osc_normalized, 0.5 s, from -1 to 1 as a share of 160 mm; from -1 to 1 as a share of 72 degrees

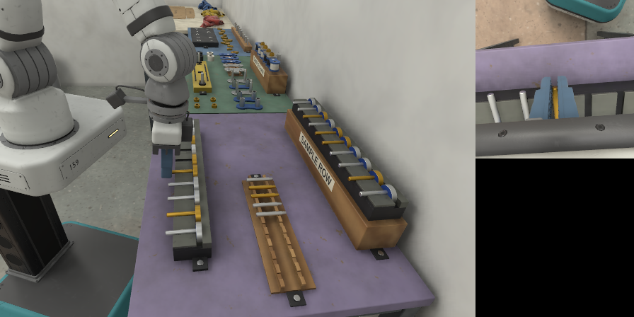R 421 -66 42, -8 -3 -100, -40 92 1, 7. Camera 653 -493 404, -17 81 -57, 97 25 7

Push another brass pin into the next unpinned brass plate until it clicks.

[-0.005, 0.000, -0.002, 0.000, -0.003, 0.000, 0.69]
